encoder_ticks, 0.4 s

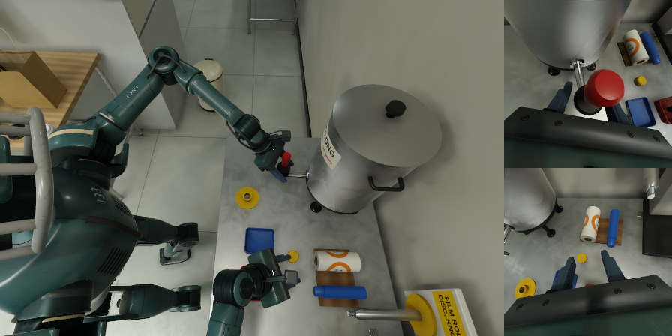R joints 106 45 -103 117 -121 65 72, 533 -132 189, 67 12 -73, 18 -98 0, 48. L joints 110 47 -118 100 -96 36 26, 593 166 157, 57 -36 -74, -53 -85 0, 57. Torso joints 335. Base. Camera 421 -180 839, 8 48 -87, 99 -14 1
3258,2556,874,3381,670,2788,2864,48,3303,2584,711,3181,957,2454,2347,57,335,0,0,2048

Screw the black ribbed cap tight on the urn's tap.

3258,2556,874,3382,669,2788,2865,48,3325,2473,695,3220,686,2699,2971,57,335,0,0,2048
